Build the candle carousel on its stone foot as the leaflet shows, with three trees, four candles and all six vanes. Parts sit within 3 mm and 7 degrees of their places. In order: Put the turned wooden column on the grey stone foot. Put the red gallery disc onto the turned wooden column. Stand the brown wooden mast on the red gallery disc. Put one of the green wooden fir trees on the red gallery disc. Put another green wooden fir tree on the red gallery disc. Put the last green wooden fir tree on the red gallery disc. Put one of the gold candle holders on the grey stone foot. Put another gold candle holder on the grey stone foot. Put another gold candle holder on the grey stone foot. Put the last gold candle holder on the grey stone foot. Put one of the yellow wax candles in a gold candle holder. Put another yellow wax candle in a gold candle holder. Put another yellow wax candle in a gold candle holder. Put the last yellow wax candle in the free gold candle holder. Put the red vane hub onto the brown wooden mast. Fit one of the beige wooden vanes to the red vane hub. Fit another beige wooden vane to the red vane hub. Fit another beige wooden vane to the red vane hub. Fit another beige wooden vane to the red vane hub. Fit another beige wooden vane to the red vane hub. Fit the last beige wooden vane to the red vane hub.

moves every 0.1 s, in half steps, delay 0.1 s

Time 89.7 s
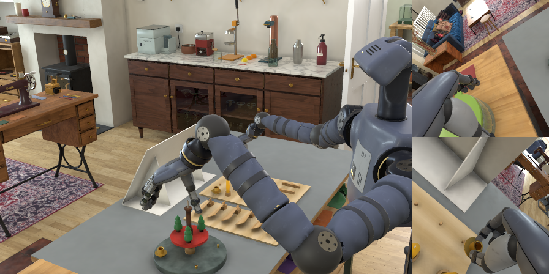C521 R528713751500600500409500541006t516530624i516560625m507544568r490540560l479539554e607665686 L477636502500600500594500465096t515512623i521394624m504394625r487393622l472396602e548635449

R467430416500490500500m500500497r500501497l500501498
R459444396500488500500
R453462383498488499500m500500497l500501498
R451476378498488499500r499501499l500501499
R451488378498486499500
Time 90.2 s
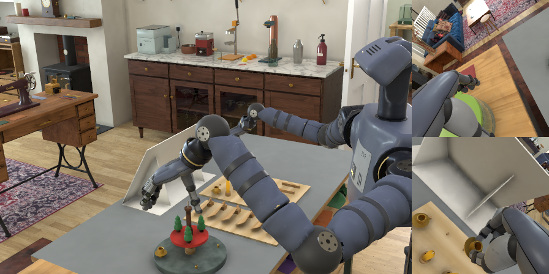C521 R517699723500600500405500532007t516530624i516560625m507544564r490541557l479541552e612667686 L477636502500600500594500465096t515512623i521394624m504394625r487393622l472396602e548635449

R451494378498486499500m500501499r499501499l500501499
R451498378497486501500
R449502377499486502500
R451506378500486500500r500502499
R451508378498486499500
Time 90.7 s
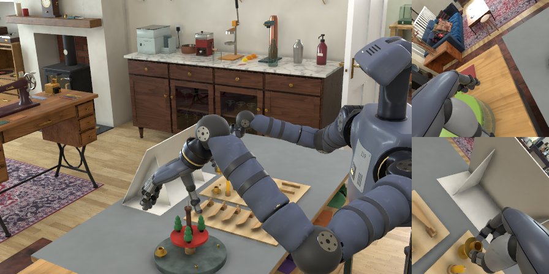C521 R504699691500600501402500520007t516530624i516560625m507545563r490542556l478542551e605671683 L477636502500600500594500465096t515512623i521394624m504394625r487393622l472396602e548635449

R451510378497486501500
R451512378499486502500
R451514378500486500500
R451514378500488500500
R451516378499488502500
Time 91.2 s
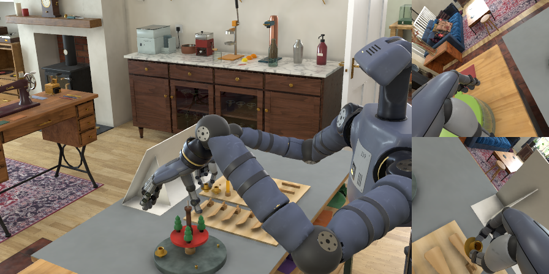C521 R490703658501600500400501508007t516530624i516560625m507545563r490543555l478542551e589678673 L477636502500600500594500465096t515512623i521394624m504394625r487393622l472396602e548635449

R453518378499486502500
R453522383498486499500
R454524387500488500500
R460528398499492502500
R468530414499494502500
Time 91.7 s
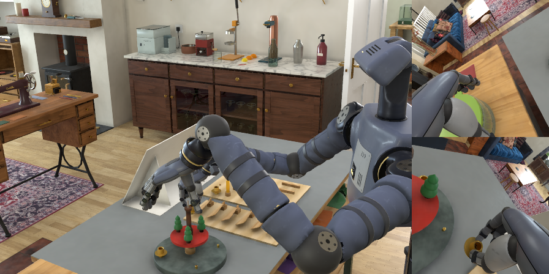C521 R478709628500600500400500497007t516530624i516560625m507545563r490543555l478542550e573685657 L477636502500600500594500465096t515512623i521394624m504394625r487393622l472396602e548635449

R476532436
R483532458
R490530479
R496522492
hold
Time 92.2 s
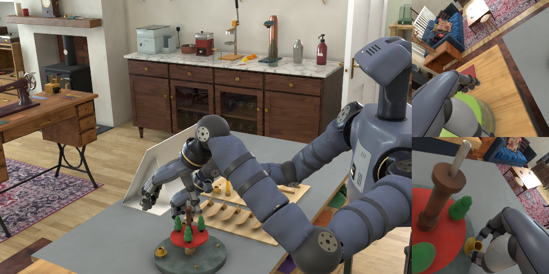C521 R473717618500600500400500495007t516530624i516560625m507545563r490543555l478542550e569687650 L477636502500600500594500465096t515512623i521394624m504394625r487393622l472396602e548635449

R502502501
hold
hold
R502506501502500501500
R503512499506500502500
R503516499
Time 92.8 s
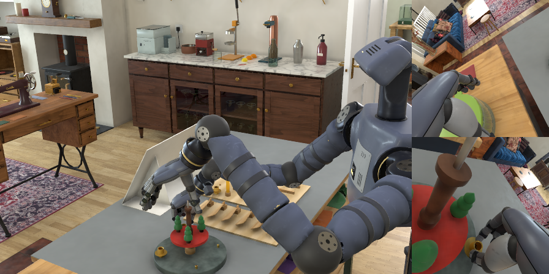C521 R474718618500600501400500495007t516530624i516560625m507545563r490543555l478542550e570688650 L477636502500600500594500465096t515512623i521394624m504394625r487393622l472396602e548635449

R500516500
R500516500
R500512500
R500506500
hold
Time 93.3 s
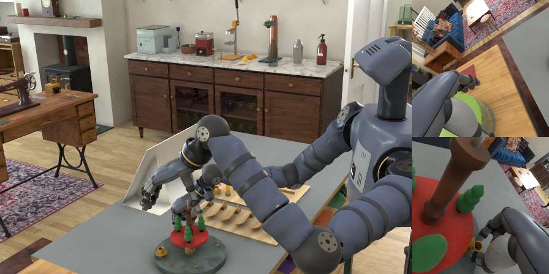C521 R474722618499600502400499495007t516531624i516560625m507545563r490543555l478542550e571689649 L477636502500600500594500465096t515512623i521394624m504394625r487393622l472396602e548635449

hold
Rt500507498i501493498
Rt500499500i500499500
Rt500498500i500501500
Rt500497500i500503500
Rt500497500i500504500
Rt500494500i499509500m500500502r500499502l500499501
R500498500t500496500m500501504r500496504l501498505
R500492500i500504500m500499504r500499505l500499504e502492501 L500494500e500494500
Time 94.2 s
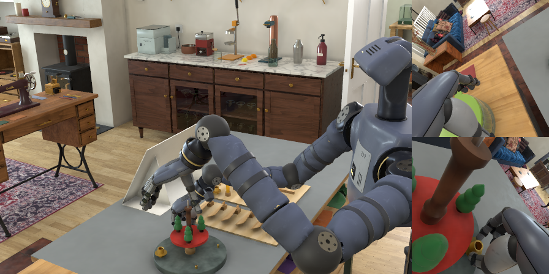C521 R474722618499600502400499495017t515524624i515568626m507545564r490543557l478541551e571689649 L477636502500600500594500465096t515512623i521394624m504394625r487393622l472396602e548635449

R500480500m499500506r500499503l501498504e502480501 L500480500e500480500
R500466500m499500505r500501504l501499504e502466501 L502466501e500466500
R502454501r500500504l501499504e499458502 L502454501e500456500
R502444501m500500502e497454501 L502444501e497450503
R500446500m500500502r500500502e497454501 L500446500e497452503
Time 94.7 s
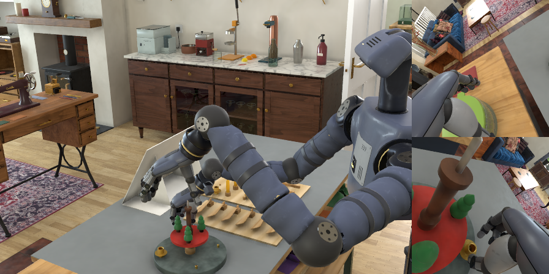C521 R474714618499600502400499495020t515523624i515570626m506545571r490541564l479539558e571680649 L477628502500600500594500465096t515512623i521394624m504394625r487393622l472396602e547625450

R498452499e500456500 L500454500e500456500
R500460500m500499501r500499501l500500501e500458500 L500460500e501458498
R501460498m500499501r500499501e502460501 L500462500e501460498
R501460498e502460501 L500460500e500460500
R500458500m500500501e500458500 L501458498e500460500
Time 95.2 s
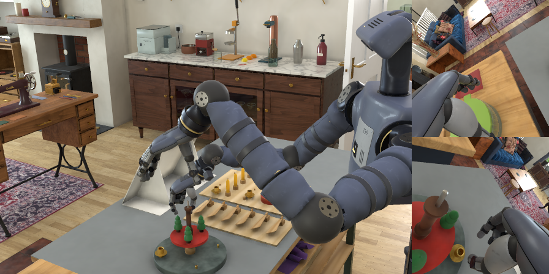C521 R474701618499600502400499495019t515523624i515570626m506544573r490540566l479539560e571669649 L477616502500600500594500465096t515512623i521394624m504394625r487393622l472396602e547614450

R500458500m500500501e502458501 L500458500e500460500
R500458500e502458501 L500458500e500458500
R500460500e502458501 L500460500e501458498
R500468500e503460499 L502468501e503464497
R502482501e504474499 L502482501e503478497
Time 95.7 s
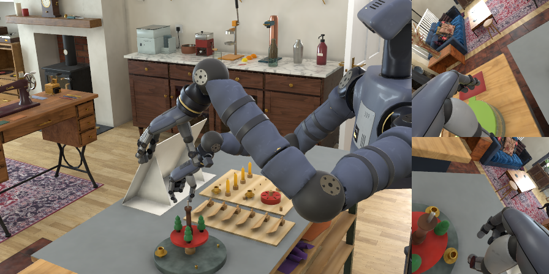C521 R474691618499600502400499495019t515523624i515570626m506544574r490540566l479539560e571658649 L477605502500600500594500465096t515512623i521394624m504394625r487393622l472396602e547603449

hold
hold
hold
hold
hold
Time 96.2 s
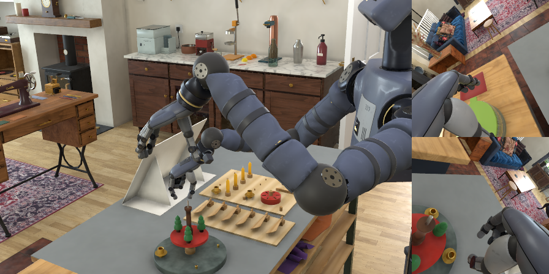C521 R474689618499600502400499495019t515523624i515570626m506544574r490540566l479539560e571656649 L477604502500600500594500465096t515512623i521394624m504394625r487393622l472396602e548602449

R503488503t500494500i500506500
R507480509
R522478527 L500500500
R538484548502498501500
R554494567504498499500
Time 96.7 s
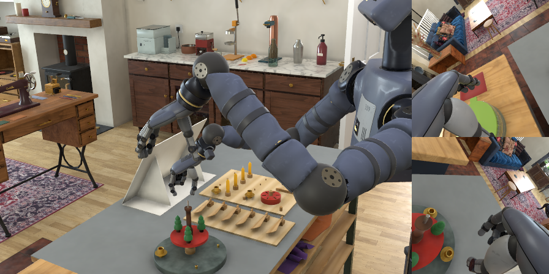C521 R477686622499600502400499495027t515517624i515576626m506544574r490540566l479539560e575656654 L477604501500600500594500465096t515512623i521394624m504394625r487393622l472396602e548602449

R565506579504496499500
R568514582504496499500
R568518582506496500500
R566524582506498500500
R566526582506498500500
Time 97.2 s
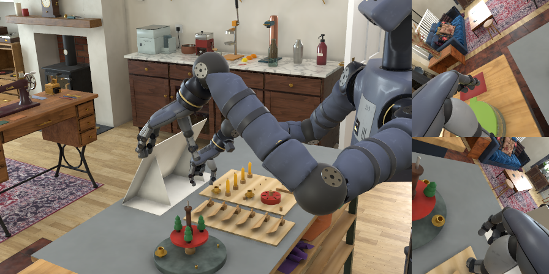C521 R492688640498600507400499492028t515517624i515576626m506544574r490540566l479539560e591653668 L477604502500600500594500465096t515512623i521394624m504394625r487393622l472396602e548602449

R567528580507496498500
R567528580507496498500
R565530579506496500500
R565532579506496500500
R565534579506498500500
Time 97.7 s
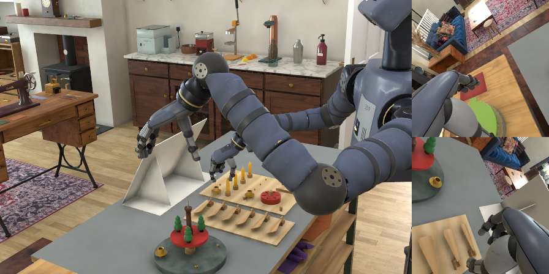C521 R512696664498599513401499488028t515517624i515576626m506544574r490540566l479539560e615639683 L477604502500600500594500465096t515512623i521394624m504394625r487393622l472396602e548602449

R565536579506498500500
R564538576506496500500
R562542576506496500500
R556544569506498500500
R548546560
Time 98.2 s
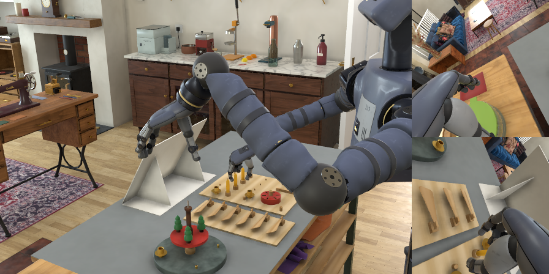C521 R527705682497598518401499486028t515517624i515576626m506544574r490540566l479539560e626629687 L477604502500600500594500465096t515512623i521394624m504394625r487393622l472396602e548602449

R536544543503500499500
R524542528
R512532515
R504522506
hold
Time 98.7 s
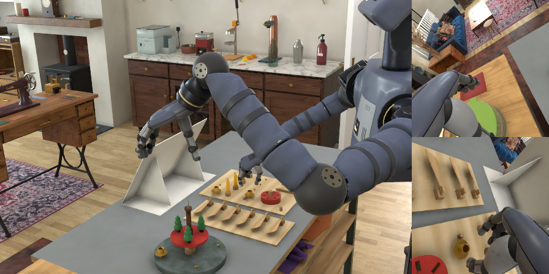C521 R536716693497598520401500485028t515517624i515576626m506544574r490540566l479539560e629627688 L477604502500600500594500465096t515512623i521394624m504394625r487393622l472396602e548602449

hold
hold
hold
R501508498502498501500t500505500i500495500
R501516498i500494500
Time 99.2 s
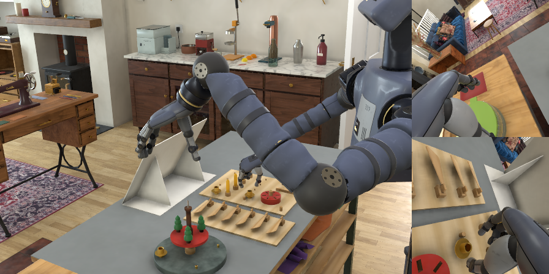C521 R536717693497598520401500485028t515517624i515576626m506544574r490540566l479539560e628628687 L477604502500600500594500465096t515512623i521394624m504394625r487393622l472396602e548602449

R503526499t500505500i500494500
R502530501t500504500i500494500
R500526500t500504500i500494500
R500516500t500504500i500494500
R500508500t500504500i500494500
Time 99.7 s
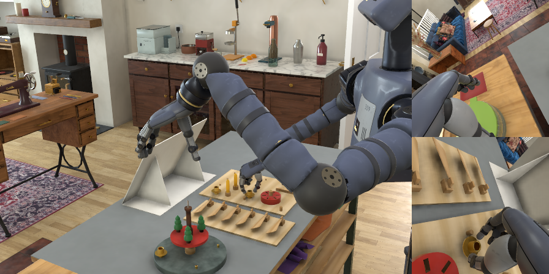C521 R536724693497598521401500484015t515525624i516566626m506544574r490540566l479539560e627632685 L477604502500600500594500465096t515512623i521394624m504394625r487393622l472396602e548602449

Rt499504500i500493500
Rt499505500i500493500
Rt500505500i501493500
Rt501503499i501495498
Rt501509497i502490496m500500498r500500498l500501498
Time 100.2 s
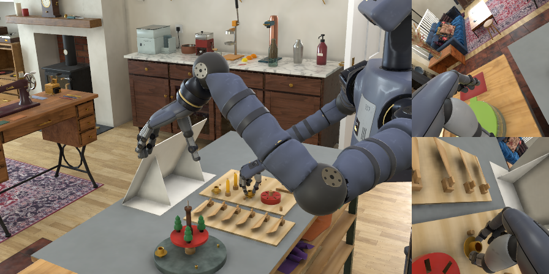C521 R536725693497598521401500484008t515528625i516559627m506544574r490540566l479539560e627633685 L477604502500600500594500465096t515512623i521394624m504394625r487393622l472396602e548602449

Rt501514496i502485494m500500497r500500497l501500497
R500490500t501516496m500500497r500500497l501501497
R499478497m500500497r500500497l501501497
R500462489t502516496i502486495m500500497r500500497
R500454472500498500500m500500497r500500497l500500498
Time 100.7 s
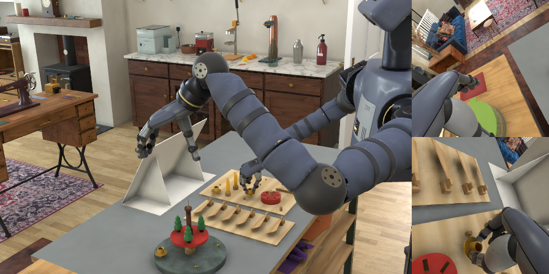C521 R536720692497598521401500484007t515529624i516558626m506544570r490540561l479540555e628631686 L477604502500600500594500465096t515512623i521394624m504394625r487393622l472396602e548602449

R499450444500496500500m500500497r500500497l500500498
R497448416500490500500
R493450395500484500500t502515496i503485495m500500497r500501498l500501498
R492454382500478500500
R488458376500476500500m500500497r500501498l500501498
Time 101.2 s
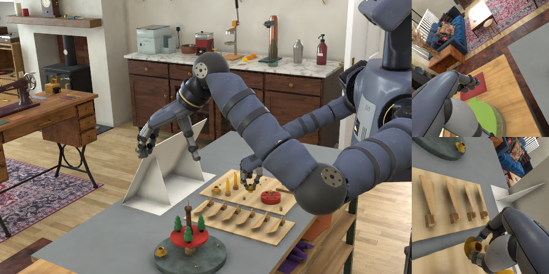C521 R535709673495598521403500476007t515529624i516558626m506544566r490541558l479541553e633631685 L477604502500600500594500465096t515512623i521394624m504394625r487393622l472396602e548602449

R483460377500474500500
R479462377498474499500
R476464378498472499500m500501499r499502499l500501499
R470466378500472500500
R463466380500474500500e432560465
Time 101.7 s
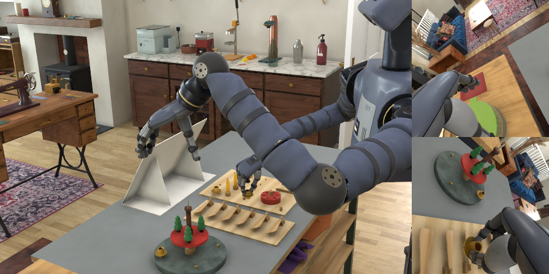C521 R529698640490598519412500453007t515529624i517558626m506545563r490542556l478542551e625638682 L477604502500600500594500465096t515512623i521394624m504394625r487393622l472396602e547602449

R456468382498474499500e422564452
R449470383498474499500t503515495e411560446
R441476387498474499500e403554439
R436480389497472501500
R431486392499472502500
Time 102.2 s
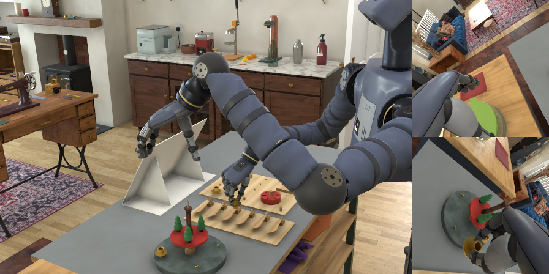C521 R513691606485598516427500431007t515530624i517558626m506545563r490543556l478542551e597656666 L477604502500600500594500465096t515512623i521394624m504394625r487393622l472396602e548602449

R426494394500474500500
R423508397498474499500
R422522404497474501500
R427544414499476502500
R436562425499478502500
